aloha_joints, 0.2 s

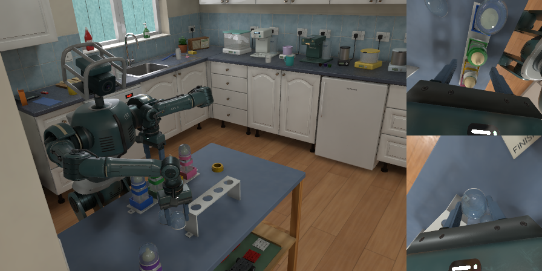R joints 101 19 -106 65 -75 83 75, 576 -114 107, 1 1 -100, -51 -86 -2, 54. L joints 108 26 -85 123 111 -92 -170, 294 48 185, -1 1 -100, -100 -3 1, 76. Torso joints 374. Base. Camera 1288 -745 867, -61 67 -42, 76 65 -6
[1.878, 0.445, -1.481, 2.154, 1.938, -1.612, -2.959, 0.69, 1.767, 0.326, -1.843, 1.134, -1.314, 1.446, 1.303, 0.49, 0.374, 0.000, 0.000, 0.000]

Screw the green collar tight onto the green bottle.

[1.888, 0.528, -1.485, 2.123, 1.939, -1.643, -2.919, 0.69, 1.824, 0.360, -1.810, 1.296, -1.296, 1.482, 1.273, 0.46, 0.373, 0.000, 0.000, 0.000]
